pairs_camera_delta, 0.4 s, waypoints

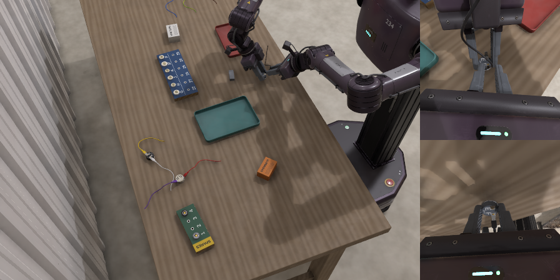R 211 -263 1794, 51 65 57, 33 -75 57, 28. L 243 -274 1764, -61 8 79, 54 -68 49, 18. Base. Camera 1380, -4 -56 -82

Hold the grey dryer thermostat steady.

R: position x=+1 y=+4 z=+8 rotation rx=+3.9 ry=-9.0 rz=-3.5 grip=-28 | L: position x=+2 y=+1 z=+10 rotation rx=-0.2 ry=-3.6 rz=-13.4 | base forward=+0 left=+0 turn_left=+0.0
